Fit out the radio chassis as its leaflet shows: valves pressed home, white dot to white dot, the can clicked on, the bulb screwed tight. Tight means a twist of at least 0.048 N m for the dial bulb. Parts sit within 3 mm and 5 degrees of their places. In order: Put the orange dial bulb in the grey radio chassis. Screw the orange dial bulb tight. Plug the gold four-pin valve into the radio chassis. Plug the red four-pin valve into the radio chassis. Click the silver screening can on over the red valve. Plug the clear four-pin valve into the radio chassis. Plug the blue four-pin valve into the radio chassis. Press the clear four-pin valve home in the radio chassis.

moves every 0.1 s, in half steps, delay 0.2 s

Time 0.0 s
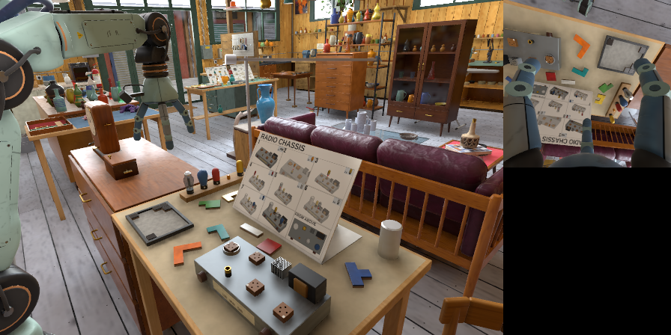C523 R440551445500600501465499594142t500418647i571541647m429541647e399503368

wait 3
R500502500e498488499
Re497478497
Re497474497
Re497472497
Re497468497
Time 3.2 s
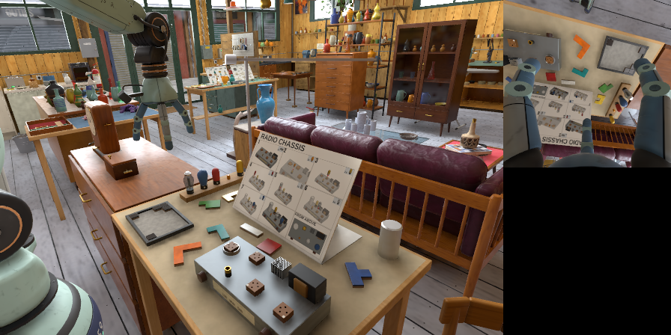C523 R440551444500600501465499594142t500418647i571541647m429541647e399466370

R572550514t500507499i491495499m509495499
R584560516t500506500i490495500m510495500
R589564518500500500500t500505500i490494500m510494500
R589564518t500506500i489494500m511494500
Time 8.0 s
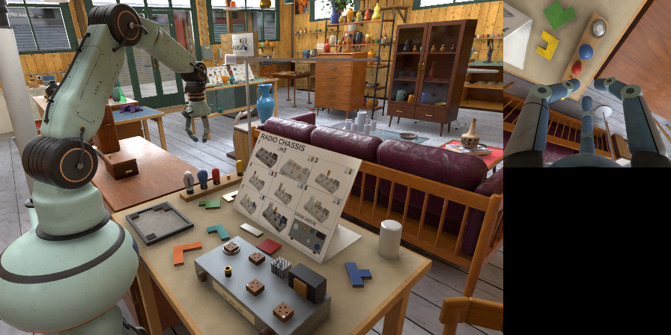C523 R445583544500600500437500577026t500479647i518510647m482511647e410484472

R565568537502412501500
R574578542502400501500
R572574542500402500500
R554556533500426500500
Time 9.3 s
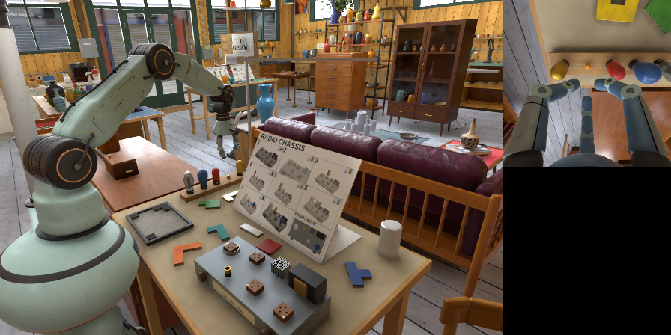C523 R466605556500600500401500485026t500479647i518511647m482511647e425508488

R503574497
R500582497
R498578499
R500558500
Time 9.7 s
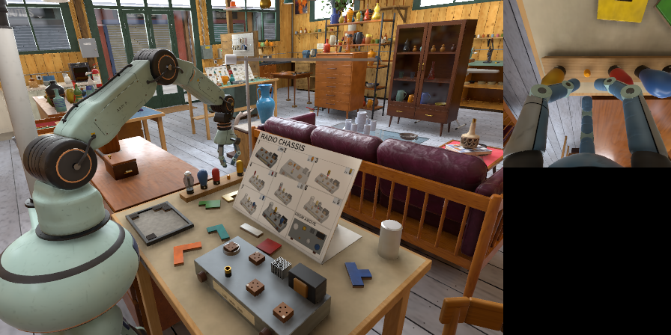C523 R467617556500600500401500485026t500479647i518511647m482511647e427513490

R500536500
R500516500
hold
hold
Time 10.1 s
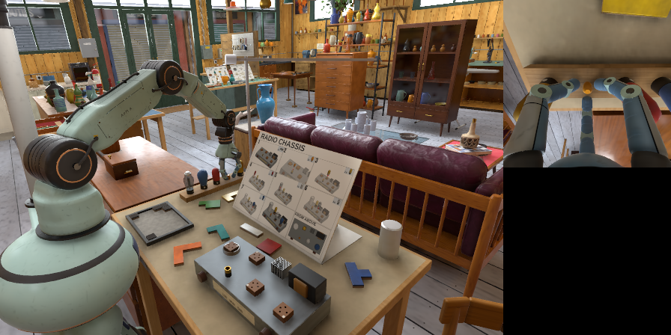C523 R466630555500600500401500485026t500479647i518511647m482511647e429520493

Rt500505500i496498500m504498500
hold
Rt500505500i496497500m504497500
Rt500505500i495497500m504497500
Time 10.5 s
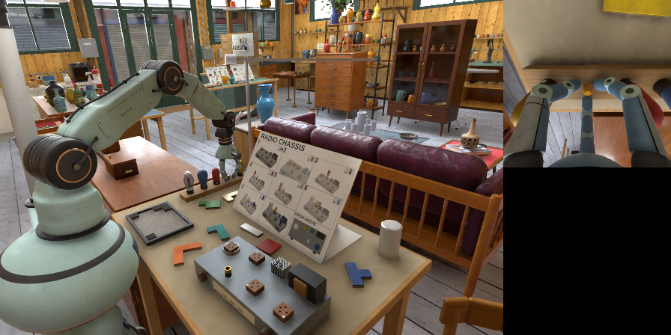C523 R467631556500600500401500485023t500481647i517510647m483510647e429520493

Rt500505500m504497500
Rt500503500m505498500
R500500500t500500499i500500499m505498500
R500492500t500499499m505497500
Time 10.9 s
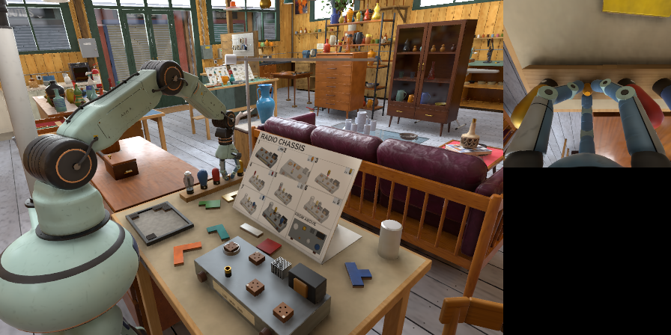C523 R467631555500600500401500485013t500486647i513508647m488507647e429520493

R500478500t500505498i494496497m504498498
R500462500t500510497i489493495m507496495
R500452500t500511496i488492494m508496494
R500454500t500509496m508495495
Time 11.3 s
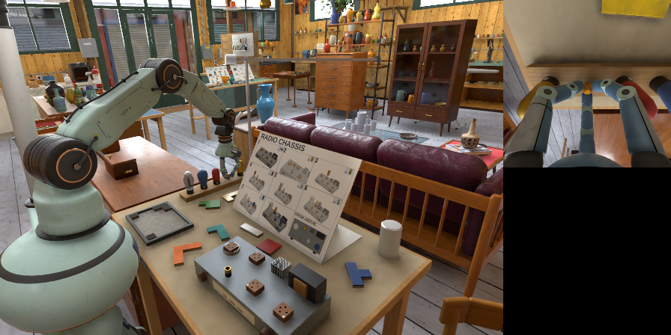C523 R466627555500600500401500485011t500486647i513508647m491505647e428518493

R500464500m508495495
R500480500
Rt500509496i489491494
Rm509495495
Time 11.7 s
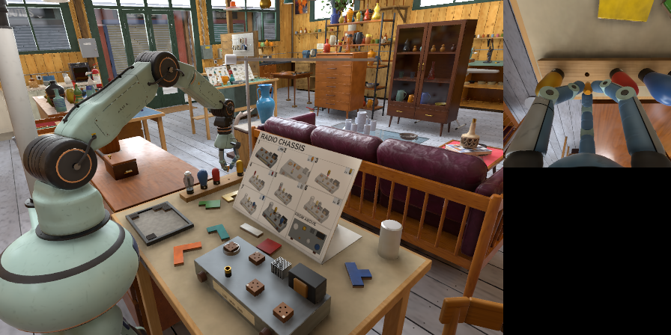C523 R466619555500600500401500485010t500487647i512508647m491505646e427513491

Ri488491493
R501500498t500510495i488490493m509494494
R501500483500502500500
R502498460500506500500m510494494
R505494426500510500500i487490492
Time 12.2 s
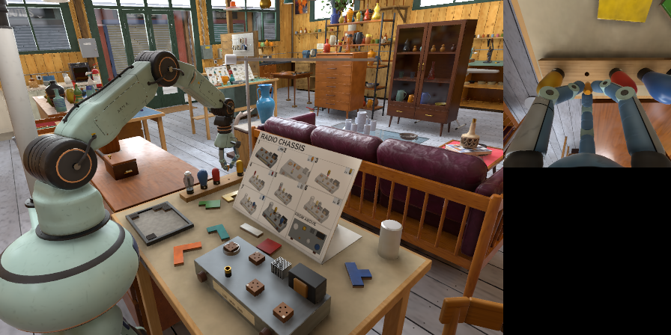C523 R467618555500600500401500485009t500487647i512508647m491505646e427513490

R509492397500514500500t500511495i487489492
R509492382500516500500t500511494m511494493
R507492377500516500500t500512494i486488491
R508490376499516502500
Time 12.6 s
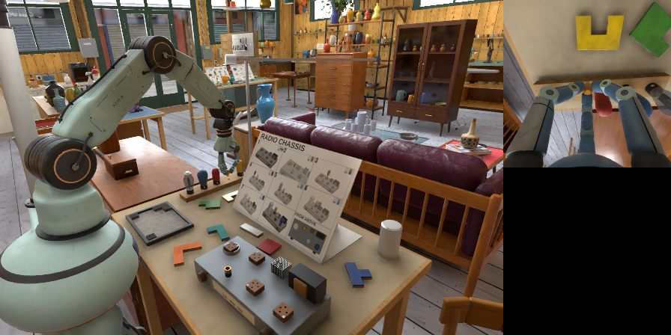C523 R468617537500600501400500494009t500487647i512508647m491505646e428503483

R510490374497516500500
R508492376497516500500
R507492377499516502500
R508492376499516502500
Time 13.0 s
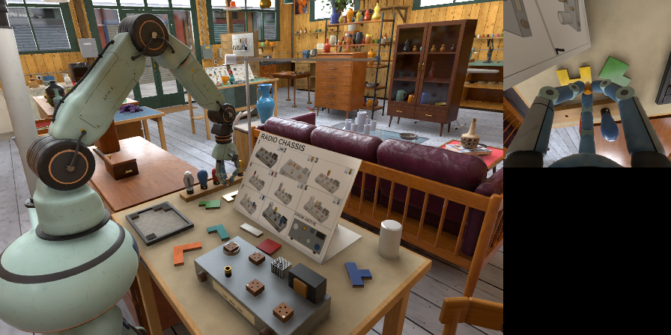C523 R470616510500600501400500506009t500488647i513508647m491505646e428491468

R510492377498516499500
R510492377498516499500
R508492376497516500500
R509494379497516500500
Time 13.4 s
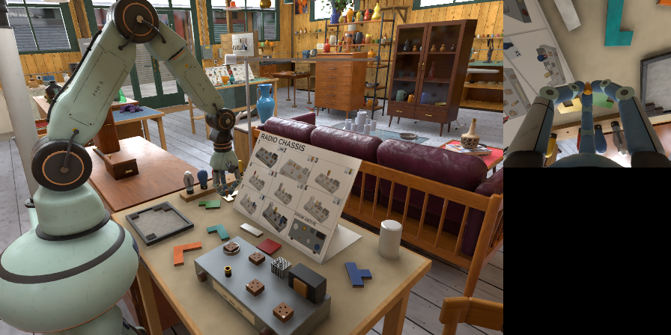C523 R472614483500600501402500518009t500488647i513508647m491505646e428483455

R510494377497516500500
R511492376499516502500
R510492374499518502500
R510492377497516500500
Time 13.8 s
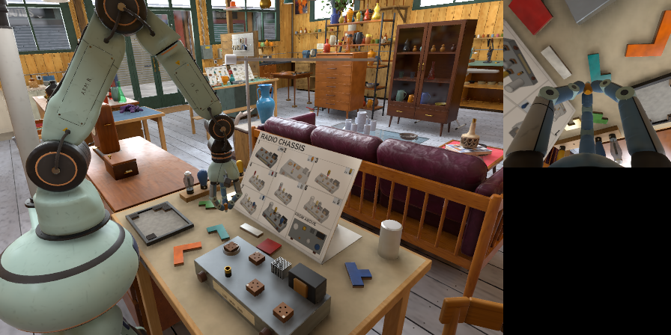C523 R474612456500600501405500530009t500488647i513508647m491505646e427478442

R510492377497516500500
R511492378498516499500
R511492378498516499500
R512494381497516500500
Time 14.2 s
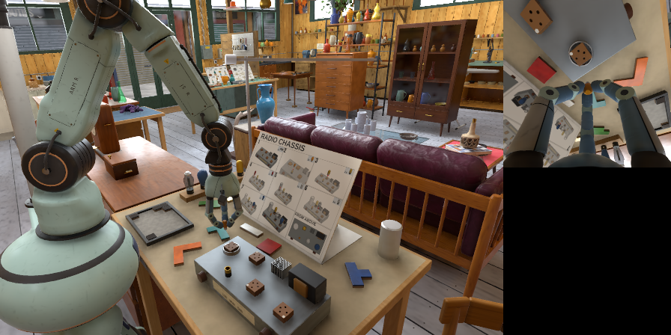C523 R476611429500600501409499542009t500488647i513508647m491505646e427476429

R512494390497516500500t501512494m510494494
R509494416497512500500
R506496447497506500500
R505500475
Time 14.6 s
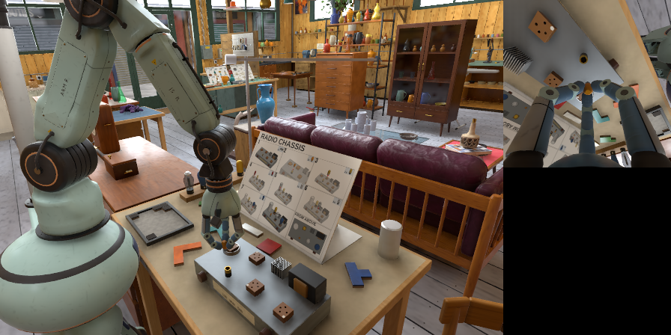C523 R478609404500600501415500552009t500488647i513508647m491505646e428476418

R502500491
hold
hold
hold
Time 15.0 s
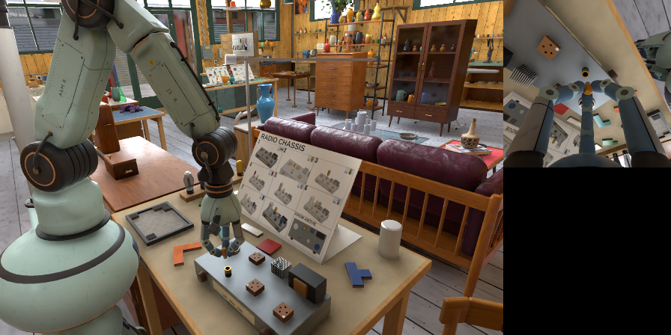C523 R479609399500600500416500554009t500488647i513508647m491505646e429477415

R507514495t501512494i486487491m509495495
R509526489
R508526491
R504518495
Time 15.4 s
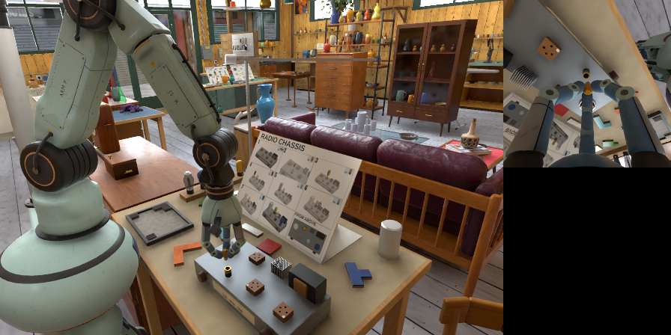C523 R480611398500600500416500554009t500488647i513508647m491505646e430477415

R501514498
R500512500
R500508500
hold
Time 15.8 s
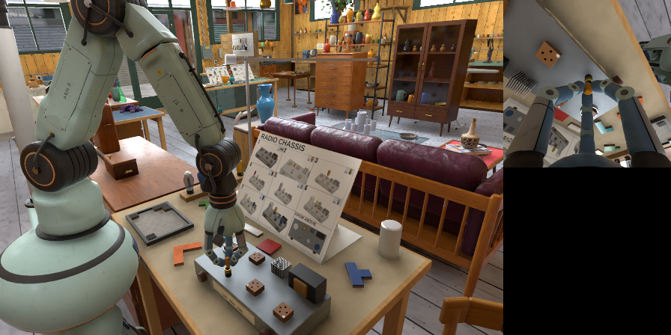C523 R480615397500600500416500554009t500488647i513508647m491505646e434480413

hold
hold
R500500500500548500500
R500500497500594500500t501512494m508495495
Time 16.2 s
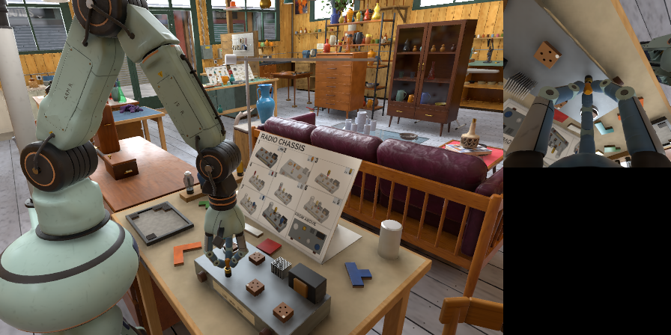C523 R480615397500600500416500554009t500488647i513508647m491505646e434480413

R500500497500610500500t501512494
R500500497500610500500t501512494
R500502497499612502500t501512494
R500502497499612502500t501512494
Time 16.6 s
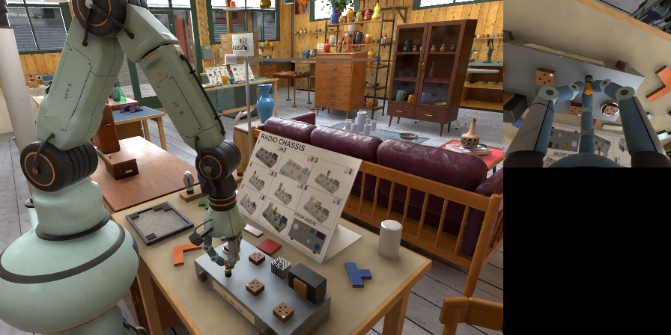C523 R480615397500600500465500594009t500488647i513508647m491505646e434480413

R498500499500610500500t501512494
R498500499500610500500t501512494
R497502497499610502500t501512494
R498502499499610502500t501512494
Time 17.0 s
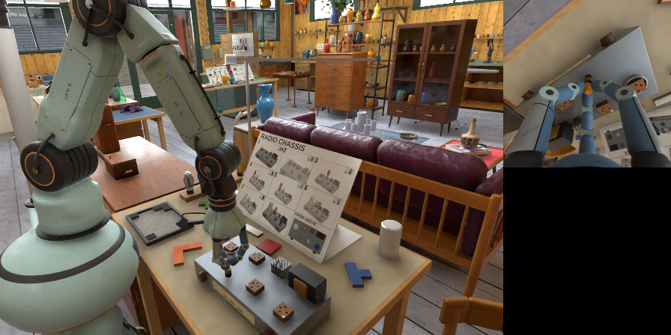C523 R480616396500600500547500588009t500488647i513508647m491505646e434480412

R498500499498612499500t501512494m507495496
R498500499498612499500t501512494
R497500500500612500500t501512494
R497500500499612502500t501512494
